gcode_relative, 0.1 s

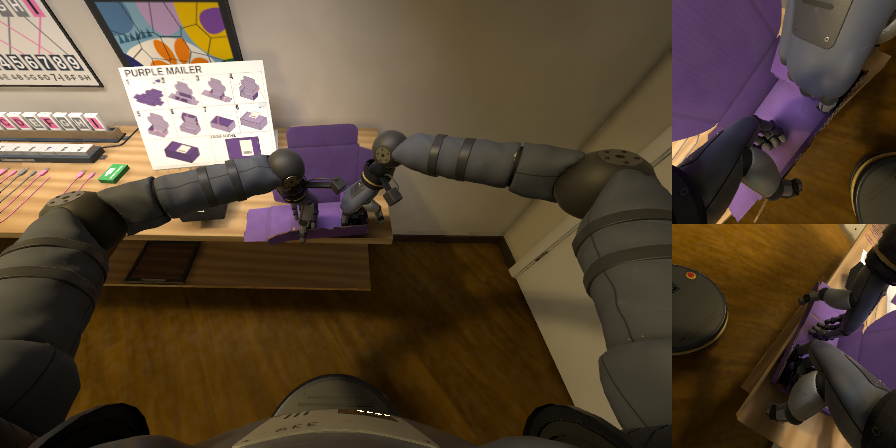R 527 -75 843, 2 -33 -94, -5 94 -33, 42, tips 15 9 124, 16 88 125, 6 43 73, -10 40 66, -21 39 60. L 514 76 832, -38 7 -92, -90 19 39, 61, tips 15 -9 124, 21 -85 126, 4 -85 125, -13 -85 122, -28 -87 109. Base. Head 0 52. Camera 118 0 1362, 62 0 -78, 0 -100 0

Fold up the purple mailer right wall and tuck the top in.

T1 G91 G1 X0.0 Y-0.4 Z1.6 A0.0 B0.0 C0.0 S44.8
T1 M100 (index) 0.0 -1.2 -0.2
T2 G91 G1 X0.0 Y0.0 Z0.0 A0.0 B0.0 C0.0 S71.6
